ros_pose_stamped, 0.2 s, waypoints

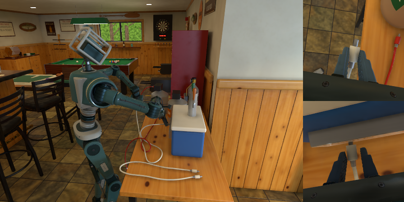R 525 -197 920, 33 -22 -92, -58 -81 -1, 27. L 470 186 953, 31 36 -88, 75 -66 0, 18. Base. Camera -207 -1269 1605, 46 81 -36, 87 -49 -1
right_pose: {position: {x: 0.5253, y: -0.1968, z: 0.9203}, orientation: {x: 0.932, y: -0.300, z: 0.195, w: 0.056}}
right_gripper: {position: 0.0272}
left_pose: {position: {x: 0.4704, y: 0.1861, z: 0.9527}, orientation: {x: -0.882, y: -0.402, z: -0.223, w: 0.102}}
left_gripper: {position: 0.0175}
base: {forward: 0.0000, left: 0.0000, turn_left: 0.000}

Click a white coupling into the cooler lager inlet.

right_pose: {position: {x: 0.5185, y: -0.1900, z: 0.9171}, orientation: {x: 0.943, y: -0.309, z: 0.122, w: 0.033}}
right_gripper: {position: 0.0322}
left_pose: {position: {x: 0.4706, y: 0.1862, z: 0.9525}, orientation: {x: -0.882, y: -0.401, z: -0.223, w: 0.102}}
left_gripper: {position: 0.0004}
base: {forward: 0.0002, left: 0.0000, turn_left: 0.000}
